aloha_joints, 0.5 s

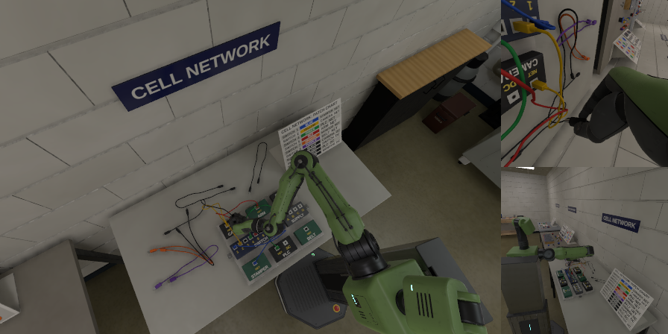R joints -37 93 132 -70 33, 418 -466 1027, 20 -84 -50, 93 32 -17, 1, tips 16 36 124, 16 57 125, 6 45 63, -10 43 56. Torso joints 760. Base. Camera 452 -210 2116, -16 -39 -91, -94 33 2
[-0.638, 1.628, 2.297, -1.225, 0.581, 0.01, 0.016, 0.036, 0.124, 0.016, 0.057, 0.125, 0.006, 0.045, 0.063, -0.010, 0.043, 0.056, 0.760, 0.000, 0.000, 0.000]

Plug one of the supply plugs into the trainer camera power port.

[-0.630, 1.416, 2.143, -0.964, 0.622, 0.00, 0.017, 0.043, 0.122, 0.017, 0.049, 0.123, 0.006, 0.045, 0.063, -0.010, 0.043, 0.055, 0.760, 0.000, 0.000, 0.000]
